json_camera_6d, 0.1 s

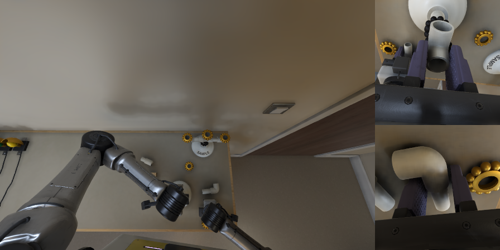R 98 401 710, 0 36 93, 0 93 -36, 33. L -42 287 594, 1 36 93, 1 -93 36, 26. Base. Head 7 69. Camera 821, 0 -36 -93
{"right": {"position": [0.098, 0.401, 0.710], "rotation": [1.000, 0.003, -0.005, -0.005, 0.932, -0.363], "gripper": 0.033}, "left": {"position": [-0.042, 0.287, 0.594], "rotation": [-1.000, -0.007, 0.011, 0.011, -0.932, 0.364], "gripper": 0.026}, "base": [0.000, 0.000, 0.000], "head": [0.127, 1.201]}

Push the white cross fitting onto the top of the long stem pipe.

{"right": {"position": [0.098, 0.402, 0.711], "rotation": [1.000, 0.003, -0.005, -0.005, 0.932, -0.364], "gripper": 0.000}, "left": {"position": [-0.043, 0.287, 0.593], "rotation": [-1.000, -0.007, 0.012, 0.011, -0.931, 0.364], "gripper": 0.046}, "base": [0.000, 0.000, 0.000], "head": [0.126, 1.200]}
